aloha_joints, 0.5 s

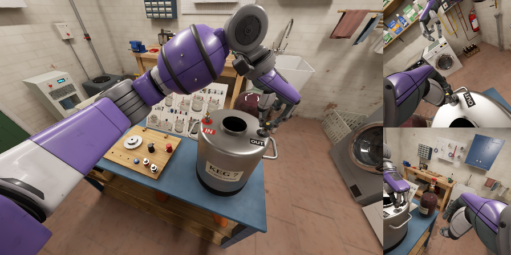R joints 117 95 -58 122 -78 64 -151, 435 -314 392, 17 32 -93, 97 10 21, 20, tips 15 29 125, 24 64 125, 6 64 125, -10 40 66. L joints 108 17 -57 93 89 -82 -14, 483 -81 301, 1 -3 -100, -8 100 -3, 2, tips 15 -39 125, 24 -54 125, 6 -58 125, -11 -43 56. Torso joints 396. Base. Head 18 43. Camera 176 26 521, 70 23 -68, 32 -95 0
[1.883, 0.291, -0.998, 1.619, 1.551, -1.426, -0.237, 0.02, 0.015, -0.039, 0.125, 0.024, -0.054, 0.125, 0.006, -0.058, 0.125, -0.011, -0.043, 0.056, 2.050, 1.665, -1.006, 2.121, -1.367, 1.119, -2.644, 0.21, 0.015, 0.029, 0.125, 0.024, 0.064, 0.125, 0.006, 0.064, 0.125, -0.010, 0.040, 0.066, 0.396, 0.000, 0.000, 0.000, 0.322, 0.743]

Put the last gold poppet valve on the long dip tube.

[1.884, 0.284, -1.000, 1.603, 1.550, -1.427, -0.245, 0.00, 0.015, -0.049, 0.122, 0.023, -0.051, 0.124, 0.006, -0.052, 0.123, -0.010, -0.042, 0.056, 2.050, 1.664, -1.006, 2.121, -1.368, 1.119, -2.643, 0.21, 0.015, 0.029, 0.125, 0.023, 0.065, 0.125, 0.006, 0.064, 0.125, -0.010, 0.040, 0.066, 0.396, 0.000, 0.000, 0.000, 0.322, 0.743]
